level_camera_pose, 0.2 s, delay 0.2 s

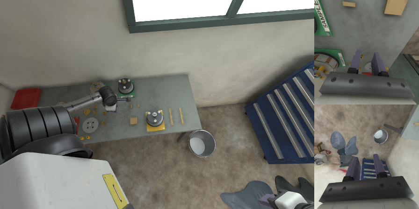R 329 470 -108, 0 100 1, -44 -1 90, 35. L -274 787 337, -8 100 -2, 2 -2 -100, 30. Base. Head 54 65. Camera 899, 0 91 42, 100 0 0
R582617223500600501456499590035 L431697334492600498502498400030 B500500500 E500500

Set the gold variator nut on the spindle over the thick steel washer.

L413709337489599498521500402030
